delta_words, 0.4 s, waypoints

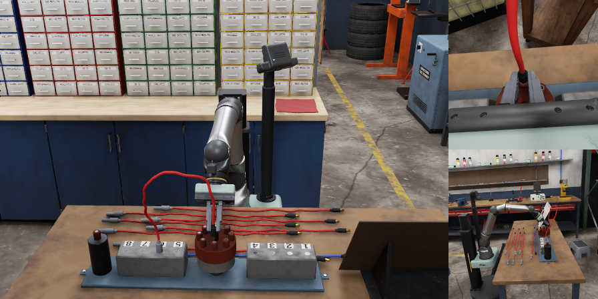R -41 725 1104, -5 69 -72, -100 -2 5, 14. Base. Camera 917, -1 41 91, 100 2 0

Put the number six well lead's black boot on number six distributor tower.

R right 1 down 5 away 1 tipaway 0 close 14 B500500500
